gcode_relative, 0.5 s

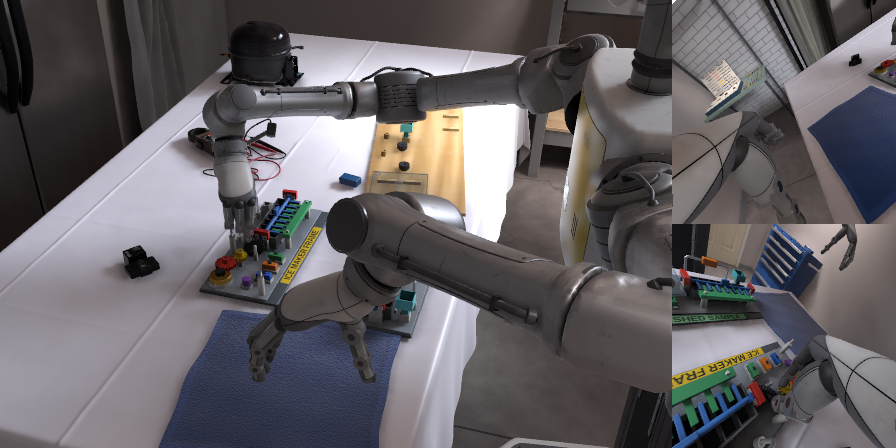R 689 -178 70, 0 0 -100, -33 94 0, 5, tips 16 35 134, 17 66 135, 7 47 81, -11 43 72. L 453 359 256, 0 0 -100, -100 0 0, 104, tips 9 10 133, 25 -112 135, 6 -113 135, -11 -113 131. Base. Camera 327 1006 875, 13 -83 -54, -99 -15 -1

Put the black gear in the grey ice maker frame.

T1 G91 G1 X-0.8 Y-0.2 Z-12.3 A0.0 B0.0 C0.0 S5.1
